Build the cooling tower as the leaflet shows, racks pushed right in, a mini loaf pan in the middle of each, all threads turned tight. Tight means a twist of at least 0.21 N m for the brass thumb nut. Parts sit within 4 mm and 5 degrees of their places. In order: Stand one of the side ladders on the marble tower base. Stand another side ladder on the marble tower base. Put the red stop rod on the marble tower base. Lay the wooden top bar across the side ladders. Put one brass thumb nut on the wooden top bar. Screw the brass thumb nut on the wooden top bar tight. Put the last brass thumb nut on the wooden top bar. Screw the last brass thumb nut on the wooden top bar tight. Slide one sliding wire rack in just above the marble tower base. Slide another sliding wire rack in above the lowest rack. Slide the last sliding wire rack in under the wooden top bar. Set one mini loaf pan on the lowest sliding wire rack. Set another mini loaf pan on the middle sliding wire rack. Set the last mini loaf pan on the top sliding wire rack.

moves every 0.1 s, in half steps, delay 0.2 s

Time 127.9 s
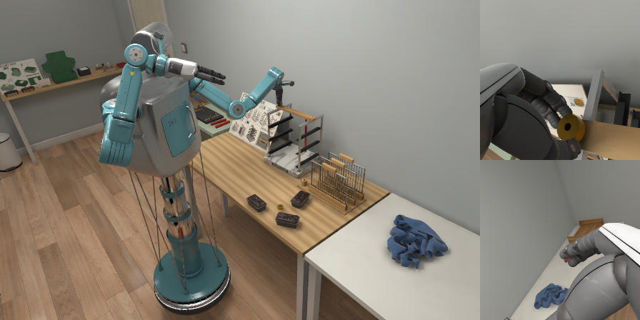C532 R469581511564549559568499427096t515488623i521606624m504606625e397619467 L540687700500600499486499401022t514471624i524433625m506435624e481668641

L500500502502616500500m500502499
L502500502502616500500t499493498i499506498
L500500502500614500500
L498500500500606500500
L500498502500568498500
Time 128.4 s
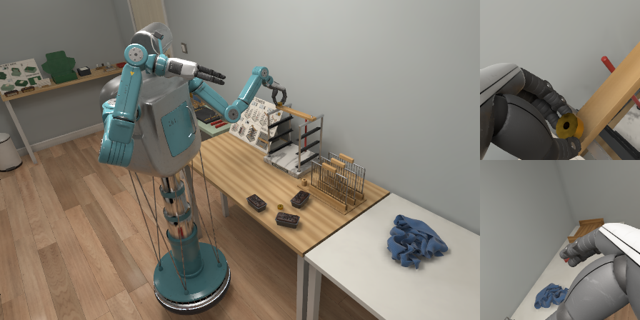C532 R469581511564549559569499427096t515488623i521606624m504606625e397619467 L540687700500600501408500461021t515470623i524432625m506435624e473678652

L500498502498528498500
L500498500498506500500
hold
L500498500500500500500t499493499i499505499
L500498500500532500500t500497500i500502500m500501500
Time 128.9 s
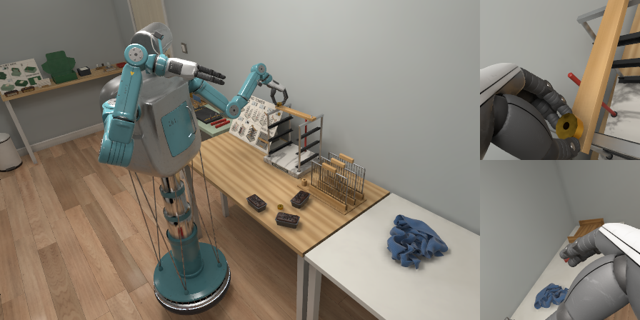C532 R469581511564549559568499427096t515488623i521606624m504606625e397619467 L540687700500600500400500500021t514470623i524432625m506435624e472677663

L500498500500574500500t501500500i500499500m500499500
L500500502500540500500t500501500
L500500502500460500500i500499500m500498500e498512466
L499500496500404500500t500501500m500499500
L499498496500388500500
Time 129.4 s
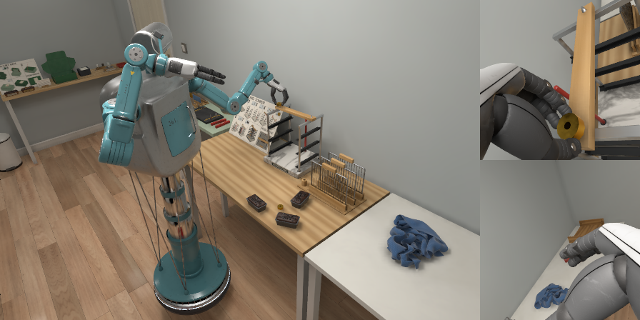C532 R469581511564549559569499427096t515488623i521606624m504606625e397619467 L540687701500600500403500524023t514471624i524431625m506434624e473674669

L500500498500386500500
L500500502500386500500t500500499
L502500502500386500500i500502500
L502498498500386500500t502501500i500501500m500499501
L502498498502386500500i500499500m500498501
